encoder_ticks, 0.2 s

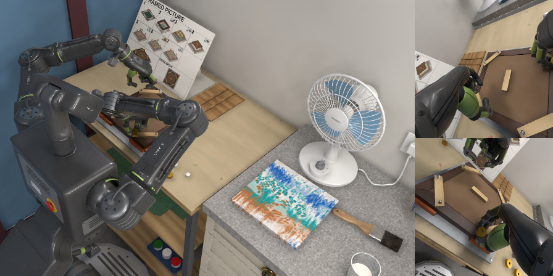R joints 115 -3 -98 111 75 -84 111, 355 119 65, 0 0 -100, 99 10 0, 22, tips 14 26 124, 24 64 125, 6 64 126, -9 41 58, -21 40 53. L joints 92 62 -73 102 99 -71 -7, 491 241 115, 0 0 -100, -68 73 0, 17, tips 16 -24 107, 17 -70 108, 6 -43 74, -10 -40 66, -21 -39 60. Torso joints 268. Base. Camera -358 -825 1191, 55 46 -70, 70 -71 8
3362,2013,933,3311,2905,1092,3309,22,14,26,124,24,64,125,6,64,126,-9,41,58,-21,40,53,3097,2755,1215,3205,3176,1235,1973,17,16,-24,107,17,-70,108,6,-43,74,-10,-40,66,-21,-39,60,268,0,0,2048

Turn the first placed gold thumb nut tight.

3362,2010,934,3308,2908,1088,3310,28,14,24,124,24,67,125,6,66,125,-10,41,58,-21,40,54,3098,2755,1215,3205,3176,1236,1973,18,16,-24,107,17,-70,107,6,-44,74,-10,-40,66,-21,-39,60,268,0,0,2048
